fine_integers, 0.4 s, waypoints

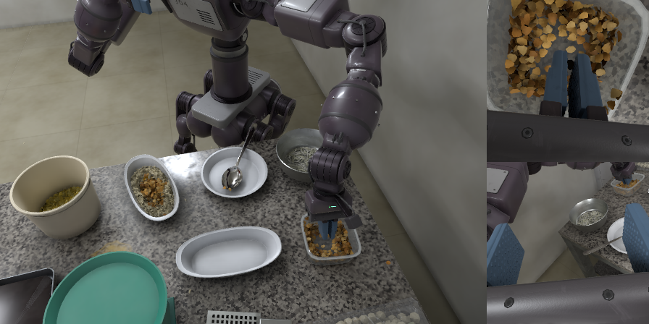R 456 98 1209, -1 100 -7, 99 0 -16, 94. L 647 710 859, 27 23 -93, 66 -75 0, 7. Camera 1116 799 1594, -55 -38 -74, -55 84 -2
45589,9781,120894,-13250,-11409,-10578,9400,64710,71028,85915,-27840,-10430,-5163,654

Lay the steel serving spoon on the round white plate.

45597,9805,120890,-13303,-11418,-10549,9400,64463,71539,83951,-27826,-10408,-5170,1754
